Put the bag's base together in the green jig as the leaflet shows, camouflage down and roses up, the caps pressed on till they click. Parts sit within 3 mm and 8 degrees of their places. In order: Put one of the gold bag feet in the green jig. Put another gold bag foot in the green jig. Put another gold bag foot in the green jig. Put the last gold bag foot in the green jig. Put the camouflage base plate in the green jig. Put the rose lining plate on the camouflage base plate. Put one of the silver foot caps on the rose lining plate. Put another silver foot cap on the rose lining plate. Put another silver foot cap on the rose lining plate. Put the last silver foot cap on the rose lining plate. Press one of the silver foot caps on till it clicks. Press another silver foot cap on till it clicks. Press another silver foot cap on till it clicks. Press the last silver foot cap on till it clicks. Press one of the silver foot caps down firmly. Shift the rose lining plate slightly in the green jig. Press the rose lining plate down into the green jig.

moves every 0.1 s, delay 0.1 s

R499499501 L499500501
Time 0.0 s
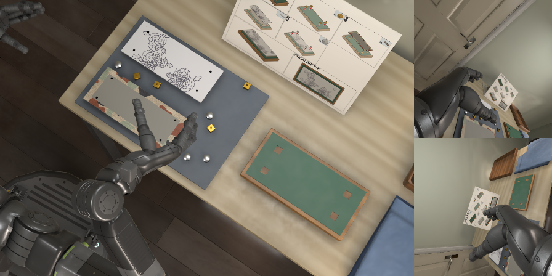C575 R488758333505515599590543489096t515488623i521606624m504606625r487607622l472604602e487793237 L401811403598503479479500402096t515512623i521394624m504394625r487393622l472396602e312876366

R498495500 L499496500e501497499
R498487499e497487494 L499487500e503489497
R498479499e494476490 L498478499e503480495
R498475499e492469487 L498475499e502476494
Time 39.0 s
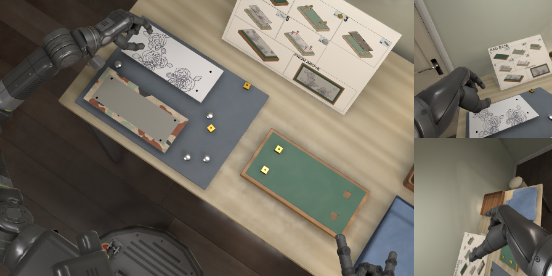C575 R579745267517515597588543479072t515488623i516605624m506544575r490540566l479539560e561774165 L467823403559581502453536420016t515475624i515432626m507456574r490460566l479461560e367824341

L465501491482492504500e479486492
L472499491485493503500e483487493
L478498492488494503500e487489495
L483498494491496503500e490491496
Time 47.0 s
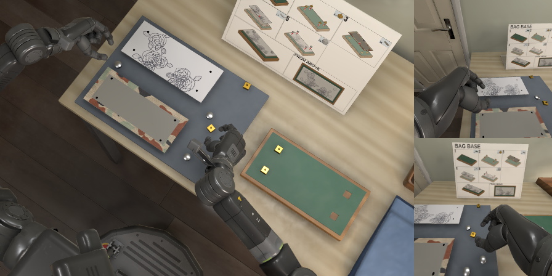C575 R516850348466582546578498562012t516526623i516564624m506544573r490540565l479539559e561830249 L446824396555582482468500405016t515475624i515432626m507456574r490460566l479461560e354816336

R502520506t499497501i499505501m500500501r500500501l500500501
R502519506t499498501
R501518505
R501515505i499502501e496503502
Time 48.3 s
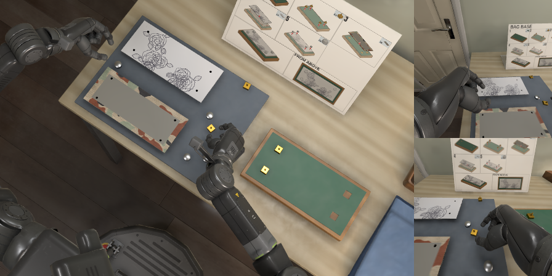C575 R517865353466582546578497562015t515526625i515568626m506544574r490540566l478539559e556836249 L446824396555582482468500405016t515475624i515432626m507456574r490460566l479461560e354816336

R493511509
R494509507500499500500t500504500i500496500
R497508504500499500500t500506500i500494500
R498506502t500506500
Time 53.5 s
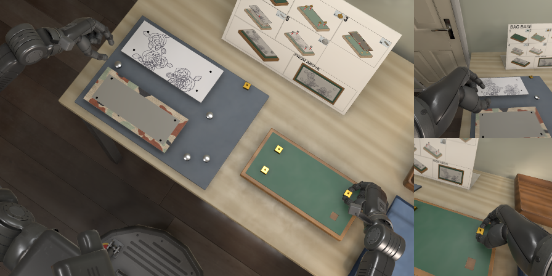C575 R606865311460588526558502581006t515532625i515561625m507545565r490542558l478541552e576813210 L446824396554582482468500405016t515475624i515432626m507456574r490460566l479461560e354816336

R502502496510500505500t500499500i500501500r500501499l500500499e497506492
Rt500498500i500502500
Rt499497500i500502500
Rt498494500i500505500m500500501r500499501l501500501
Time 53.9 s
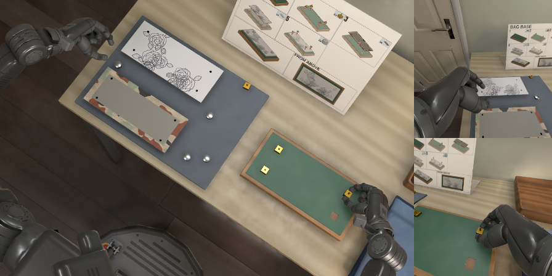C575 R606865311456582536558496581008t517531624i515564626m507545565r490543557l478541552e575816207 L446824396555582482468500405016t515475624i515432626m507456574r490460566l479461560e354816336

R499500499t498493500i500504500m500499505r500498503l501498503
Rt497492500m500500504r500499503l501499505
Rt497493500m499501504r500497504
Rm499499505r500499506l500500503
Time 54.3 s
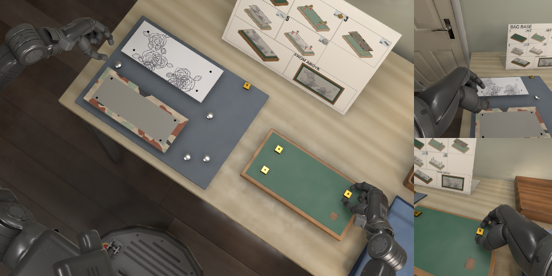C575 R606865311456582535558496581015t516527624i515568626m507544569r490541560l479539555e575816207 L446824396555582482468500405016t515475624i515432626m507456574r490460566l479461560e354816336

R500499499
R501491498t497496501m500499504l500500502
R501482500t497497501
R493479510t500501501r500500501l500500502
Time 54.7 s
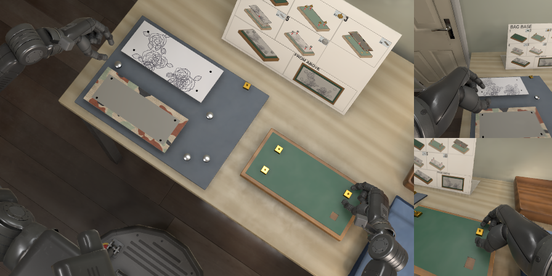C575 R607863310456582535558497581019t514522624i516568626m506543574r490540565l478539558e575815207 L446824396554582482468500405016t515475624i515432626m507456574r490460566l479461560e354816336

R483482521500499500500t501504500
R474487531500498500500l501500501
R469490538
R467493540500499500500t501501500
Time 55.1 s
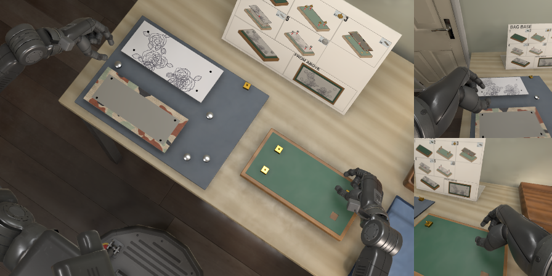C575 R599857320455582534557497582016t514525625i516568626m506543574r490540566l479539559e576813211 L446824396554582482468500405016t515475624i515432626m507456574r490460566l479461560e354816336

R466495540500498500500e499500529
R467496539e498500531
R468497539501499500500e496501532
R468498539501498501500
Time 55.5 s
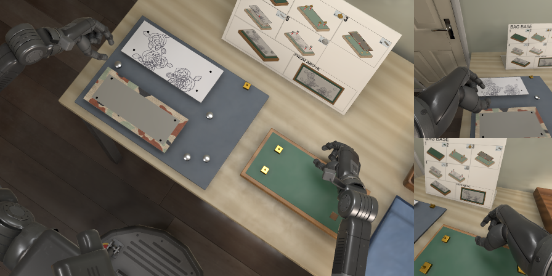C575 R585855338454582533555497583015t515525625i516568626m506543574r490540566l479540559e576814223 L446824396554582482468500405016t515475624i515432626m507456574r490460566l479461560e354816336

R468499538
R467499539500498500500
R467500539
R467501539500499500500
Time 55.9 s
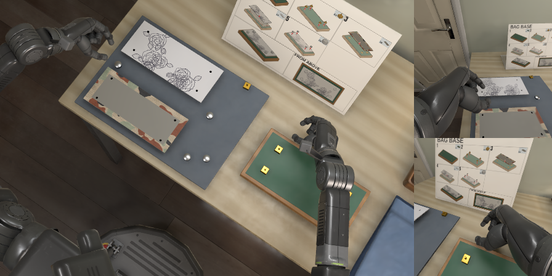C575 R571855355452582532552497585015t515526625i516568626m506543574r490540566l479540559e572815238 L446824396554582482468500405016t515475624i515432626m507456574r490460566l479461560e354815336

R468503539500499500500e482500539
R469507538500498500500e479500539
R469510537501498500500e475502539
R469514536
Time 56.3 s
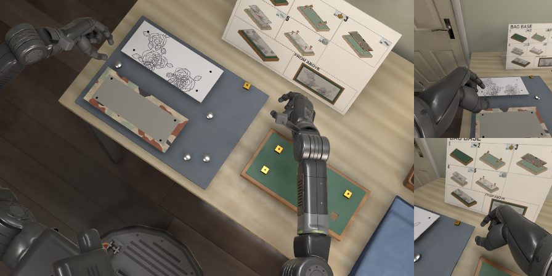C575 R558858372451582530550498586015t515526625i516568626m506543574r490540566l479540559e564816255 L446824396554582482468500405016t515475624i515432626m507456574r490460566l479461560e354816336

R471515534501499500500
R477514527500499500500
R483511520
R492505510
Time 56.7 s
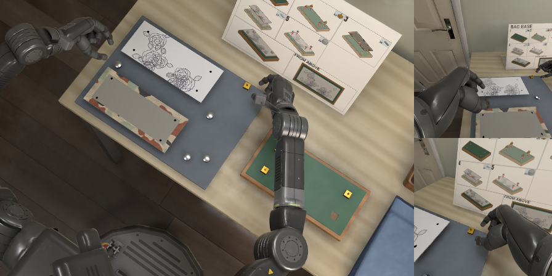C575 R546864385450582530548498587015t515526625i516568626m506543574r490540566l479540559e551818270 L446824396555582482468500405016t515475624i515432626m507456574r490460566l479461560e354815336

R497501502
hold
hold
R493506503500498500500
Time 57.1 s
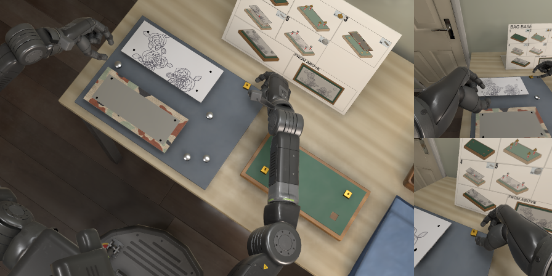C575 R545865387451582530549497587015t515526625i516568626m506543574r490540566l479540559e548818273 L446824396554582482468500405016t515475624i515432626m507456574r490460566l479461560e354815336

R487512507501497500500t500504500i499497500
R487514506t500506500i500495500
R494510502t500506500i500494500
R498505499500500500500t500505500i500494500
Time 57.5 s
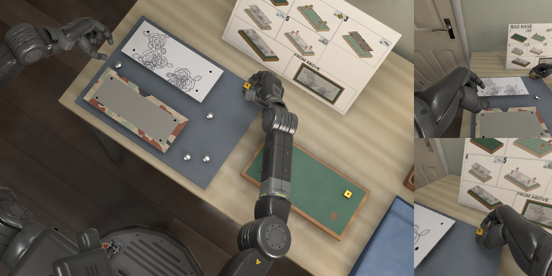C575 R541870390450581529546497589010t515530625i515565626m506543574r490540566l479540559e542820277 L445824396555582482468500405016t515475624i515432626m507456574r490460566l479461560e354815336

Rt500505500i501494500
Rt499503500i500499500
R500501499t499506498i501494498m500500499r500500499
Rt499511496i501488496m500500497r500500497l500500498
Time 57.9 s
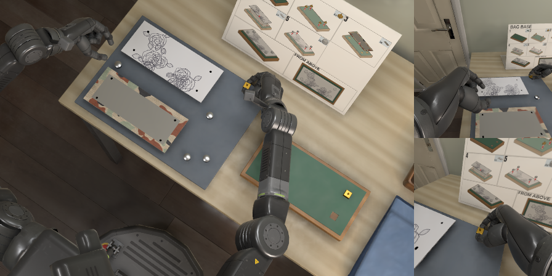C575 R540871389450581529546497589006t517532625i516562626m506544574r490540566l479540559e541820277 L446824396555582482468500405016t515475624i515432626m507456574r490460566l479461560e354815336

Rt499515494i502485494
Ri502486495m500500497r500500497l501500497
Rt500515495i503486495m500500497r500500497
R500498498i502486496m500500497r500500497l501500498
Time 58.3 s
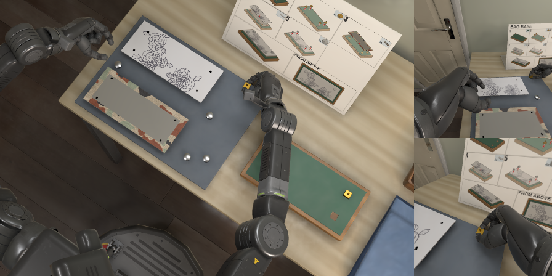C575 R540871390450581529546497589005t517532624i516560625m506544571r490540563l479540557e541820278 L446824396555582482468500405016t515475624i515432626m507456574r490460566l479461560e354815336

R501490497m500500497r500500497l500500498
R504480494t499513496i501488496m500500497r500500497l500500498
R511475484500500500500t500509498i501492498m500500497l500500498 L500498498
R518476472499500500500t500508498i501493498m500500497r500501498l500501498e536492471
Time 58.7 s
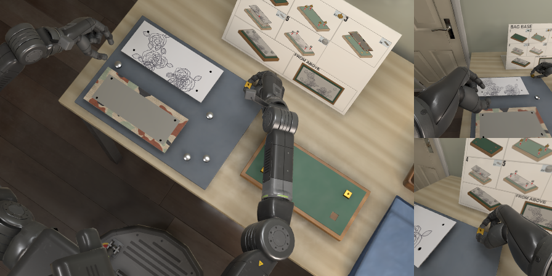C575 R541866388450582529546497589005t515533624i515560626m506544567r490540560l479540554e544819276 L446824396555582482468500405016t515475624i515432626m507456574r490460566l479461560e354815336

R523479462499501499500t501510498i501491497m500500497l500501498e541491463
R526481457499501499500t502511497i502489496r500501498e538492459
R527485455498501500500t502513497i502488496m500501498r500501498l500501499e532494458
R528487454498500500500t502514496i502487496l500501499e528494458
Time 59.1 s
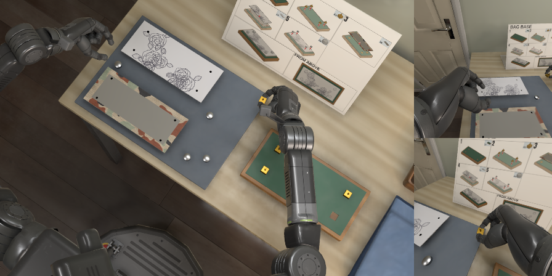C575 R551858372452583528548498588005t515532625i516560626m506544564r490541557l479541552e560816261 L446824396555582482468500405016t515475624i515432626m507456574r490460566l479461560e354815336

R528491454498500500500t501516495i502486495r499501499
R529495454498500499500m500500499r499502499
R529497454t502515495
R529498453499501500500
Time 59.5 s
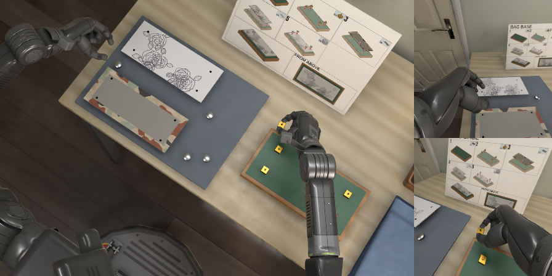C575 R563855354453584527549499587005t515533624i515561626m506545563r490542556l478542551e571814243 L446824396555582482468500405016t515475624i515432626m507456574r490460566l479461560e354815336

R529499453498501500500
R529499454498501499500e509491460
R529499454
R529499454498500499500t501510497i502489497
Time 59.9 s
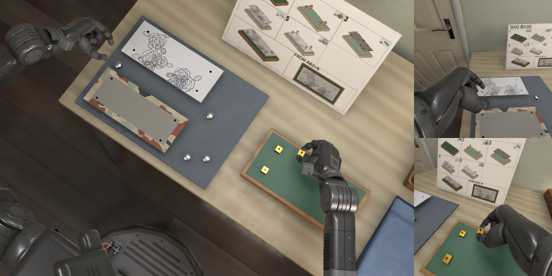C575 R576855334455585526550500586005t516533624i515561626m506545563r490543556l478542551e576812224 L446824396555582482468500405016t515475624i515432626m507456574r490460566l479461560e354815336

R528501454498501499500t501506498i501493498
R528500454498501499500t501507498i501492498m500500501r500500501
R528503454i501493498m500500502l501500501
R528504455498501500500
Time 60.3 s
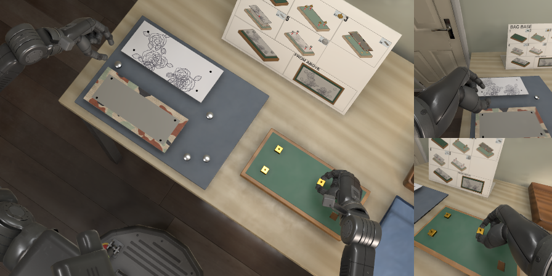C575 R588856315456587524551502586006t516532624i515561626m506545563r490543556l478542551e577809208 L446824396555582482468500405016t515475624i515432626m507456574r490460566l479461560e354815336

R528506455r500499501
R527506457499501499500l500499501
R523507463
R516505473499500499500
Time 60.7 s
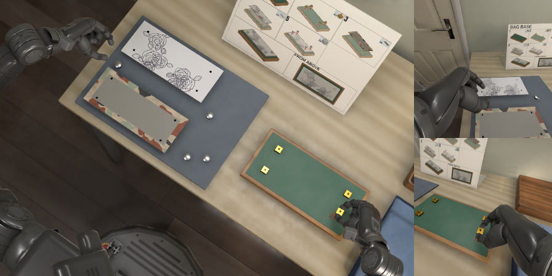C575 R600859296457587524553503585006t516532624i516561626m506545564r490542558l478541553e575806195 L446824396555582482468500405016t515475624i515432626m507456574r490460566l479461560e354815336

R509502486
R503500496499500500500
hold
hold
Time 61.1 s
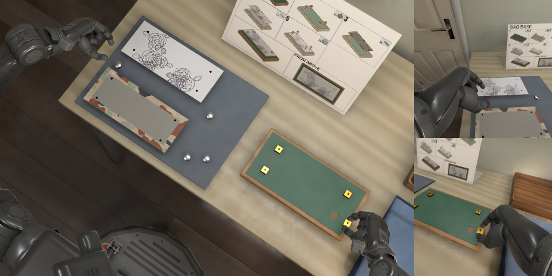C575 R603860291458588523553503585006t516533624i516561626m506545564r490542558l478541553e575805191 L446824396554582482468500405016t515475624i515432626m507456574r490460566l479461560e354815336

hold
hold
R499499500
R498499500
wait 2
R500499500
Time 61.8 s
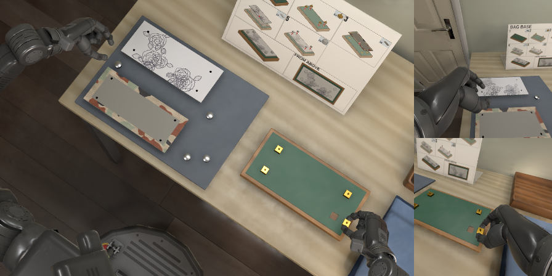C575 R602860291458588522553504585006t516533624i516561626m506545564r490542558l478541553e575805191 L446824396554582482468500405016t515475624i515432626m507456574r490460566l479461560e354815336

hold
R496500503500501500500e501497501
R490503508501502500500e501497501
R487505512501503499500
R485506512501504499500
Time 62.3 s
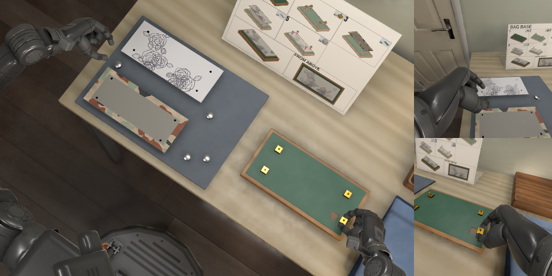C575 R600861293458588524554503584006t516533624i516561626m506545564r490542558l478541553e575805192 L446824396554582482468500405016t515475624i515432626m507456574r490460566l479461560e354815336

R488505509501504500500
R493505504500502500500
R498505501
R500505500
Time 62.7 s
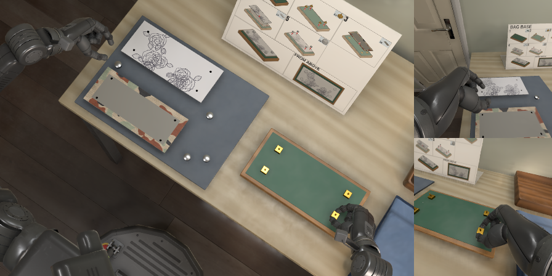C575 R596864296460588526558503582006t516533624i516561626m506545564r490542558l478541553e575805193 L446824396555582482468500405016t515475624i515432626m507456574r490460566l479461560e354815336

R500504500
R499502501
R499501500504500502500t501504499i501496499
R500503498510500505500t500501500i500501500
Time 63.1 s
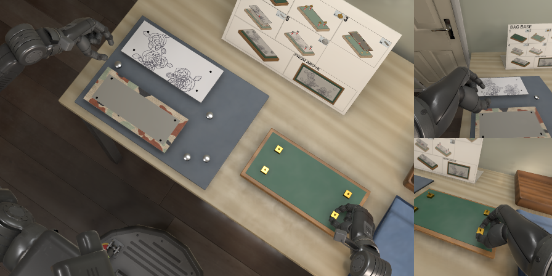C575 R596865297460588526558502582006t516532624i516561626m506545564r490542558l478541553e575806193 L446824396555582482468501405016t515475624i515432626m507456574r490460566l479461560e354815336

R501503497511500506500t500499500
R501503498507500504500t500498500i500502500
Rt499497500i500502500
Rt498496500i499502500
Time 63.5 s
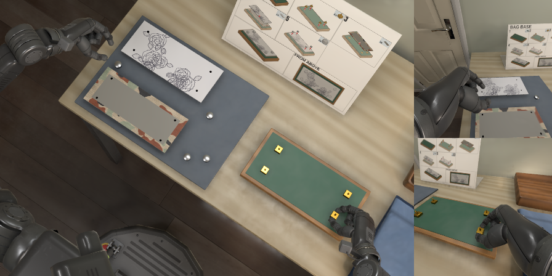C575 R597865296454581537558496582008t517532624i516563626m506545565r490542558l478541553e574808191 L446824396555582482468501405016t515475624i515432626m507456574r490460566l479461560e354815336

Rt497492500i499505500m500500502r500500502l500500502
Rt497492500m500499506l500500503
Rt497491500m500499506r500499506l500499503
Rt497492501m500501504l500500503
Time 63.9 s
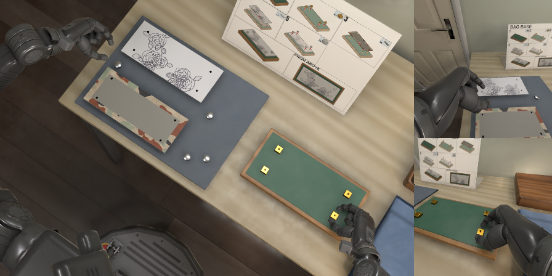C575 R597865297454581537558496581013t517528624i515568626m507544568r490542560l478541555e574808191 L446824396555582482468500405016t515475624i515432626m507456574r490460566l479461560e354815336

Rt496493501i500499499m500500502r500499505
R499496499t496488501i500504500m500500502r500500502l501500502 L499501499t500505500i500494500
R498487499t496481500i500510500m500500502r500500502 L498504499500501500500t500511500i500489500
R490481503t498479499i500514500m500500502 L496507499500502500500t500513500i500487500
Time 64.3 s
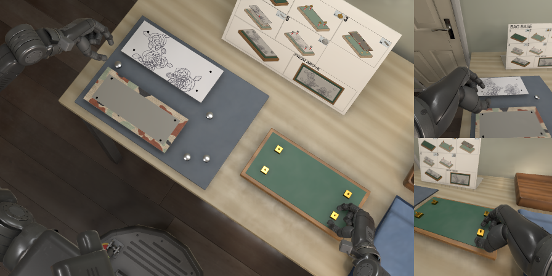C575 R596864297454581536558496582023t514520624i515570626m507544572r490541565l478540558e574808191 L445825396554582482468500405019t515477624i515429626m507456574r490460566l479461560e354815336

R476482511t501493500l500499501 L494509500500502500500t500510500
R463486519t502501500m500499502 L493513500499503500500
R456488523t502505501i500501500 L492516499499503500500
R453490524499499500500t501504500l501500501 L491517499500503500500
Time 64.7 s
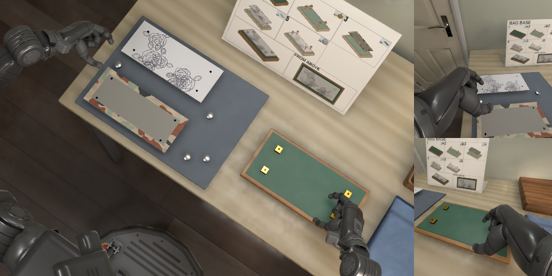C575 R585858302454581536558496582039t514509624i515582625m507544574r490541566l478539559e574805190 L443829395554582479464500407036t515488624i515418626m507456574r490460566l479461560e352816334

R452492524 L491517499501504500500
R452495524t500501500 L491518499500504500500
R453497524e503509522 L491519499500504500500
R454497524 L491518499500504500500
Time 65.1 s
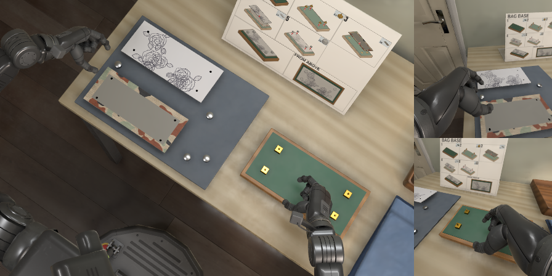C575 R565856312454582535557497582036t515511624i515582626m507543574r490541566l479539560e575807196 L439837395552582476459500409037t515489624i515418626m507456574r490460566l479461560e349817331

R453498524499500501500 L491518499500503500500
R452500524 L491519499500503500500
R453499524 L492518498500504500500
R453499524 L491518498500504501500
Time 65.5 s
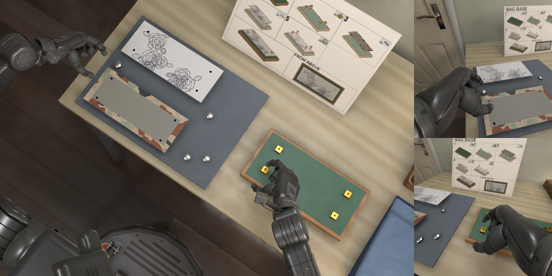C575 R545855323453582534557498582036t515511624i515582626m507543574r490541566l479539560e576814208 L435846395551582474455500411037t515489624i515418626m507456574r490460566l479461560e348819328

R454499523e492518540 L491518499500504501500
R453500523 L491518499500504500500
R454502524 L492518498500504500500
R454505523499499501500 L492517498500503500500
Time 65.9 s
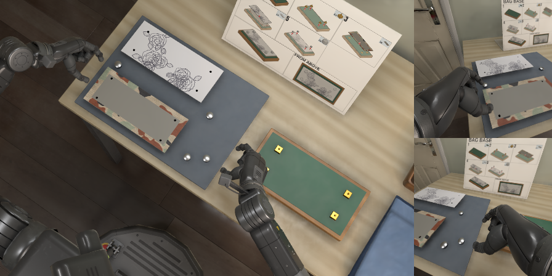C575 R524855333453582534557498582036t515511624i515582626m507543574r490541566l479539560e572823225 L431854394549582471449500414037t515489624i515418626m507456574r490460566l479461560e348823326

R454507523e479517542 L493516499500503500500
R454510523e476516541 L494514499500503500500
R455512523e473517539 L495511498
R460512519500500500500e473515532 L495508498500502500500
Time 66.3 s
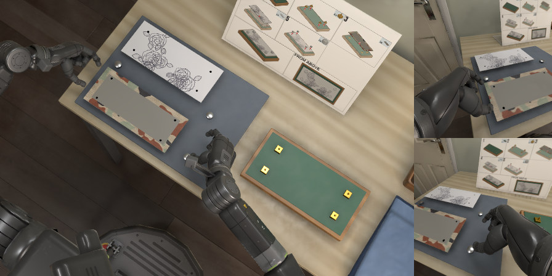C575 R505859344452582532556500583036t515511624i515582626m507543574r490541566l479539560e563830243 L428861394548582469446500416037t515489624i515418626m507456574r490460566l479461560e348826324

R469509514 L497505499
R480506509500500500500 L499503499
R492503503
hold
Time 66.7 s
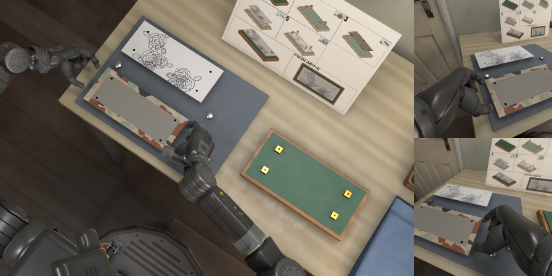C575 R493863350452582532556500583036t515511624i515582626m507543574r490541566l479539560e554835253 L427863394548582468444500417037t515489624i515418626m507456574r490460566l479461560e349827324

hold
hold
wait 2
R501499499 L500498498
hold
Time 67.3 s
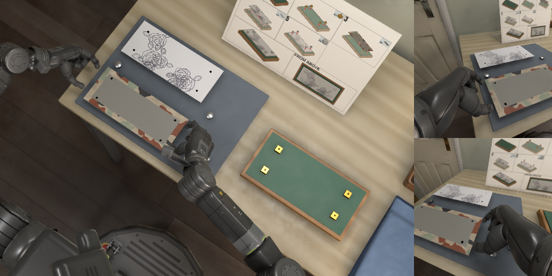C575 R493863349453582532556500583036t515511624i515582626m507543574r490541566l479539560e553836254 L427863394548582468444500417037t515489624i515418626m507456574r490460566l479461560e349827324

hold
hold
R500507500 L501507498
R500515500 L503515496
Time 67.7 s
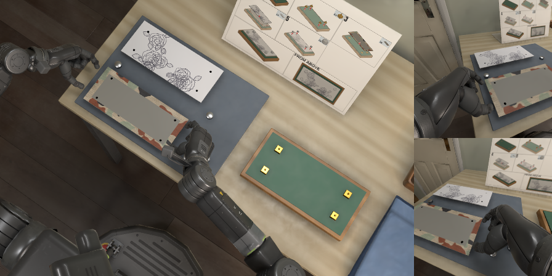C575 R493864349453582532556500583036t515511624i515582626m507543574r490541566l479539560e553836253 L427863393548582468444500417037t515489624i515418626m507456574r490460566l479461560e348827323

R499516500 L503515496
R499510500500500500500 L503509497
R498504500 L503504497
R497500501 L503501497
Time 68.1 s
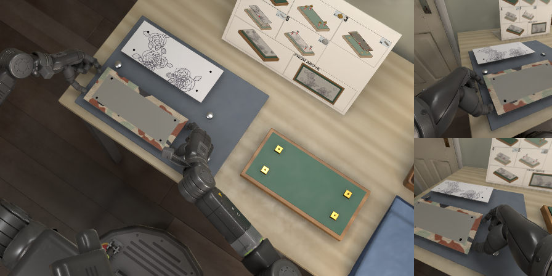C575 R493870350453582532556500583036t515511624i515582626m507543574r490541566l479539560e552838252 L428869392548582468444500417037t515489624i515418626m507456574r490460566l479461560e349830322

R497499502 L504499497
R497499502 L504499497
R498499501 L504498497
hold
